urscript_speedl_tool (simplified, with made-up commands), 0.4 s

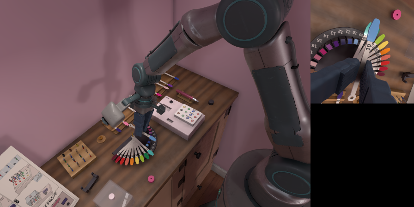R -101 659 473, -19 95 -25, -57 -32 -76, 7. Camera 768, -4 73 69, 100 6 0

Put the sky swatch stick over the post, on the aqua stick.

speedl(in_tool([0.007, -0.002, 0.055, -0.01, -0.01, 0.00]), a=5)
rq_move(243)
